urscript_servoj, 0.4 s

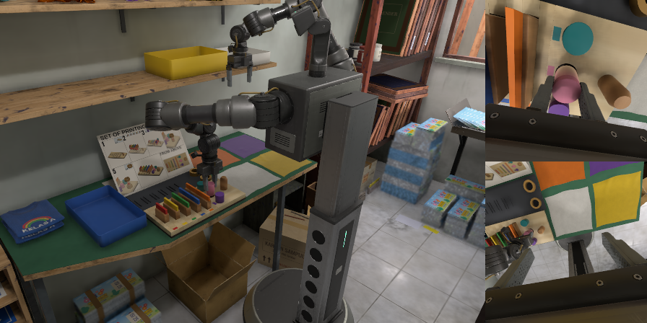R joints 153 -8 -135 96 -25 57 -157, 457 6 490, 0 0 -100, 0 -100 0, 110. L joints 83 39 -117 126 -67 -22 -6, 367 261 79, 0 0 -100, 2 -100 0, 39. Torso joints 821. Base. Camera -699 1100 895, 64 -62 -46, -69 -72 2
servoj([2.6740, -0.1417, -2.3497, 1.6691, -0.4423, 0.9963, -2.7457]) # right
rq_move(0) # right
servoj([1.4494, 0.6854, -2.0380, 2.1968, -1.1634, -0.3867, -0.0990]) # left
rq_move(165) # left
set_torso([0.821])
set_base([0.000, 0.000, 0.0000])

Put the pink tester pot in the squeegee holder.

servoj([1.4255, 0.6819, -2.0407, 2.1752, -1.1499, -0.4034, -0.1188]) # left
rq_move(178) # left
set_base([0.000, 0.000, 0.0001])
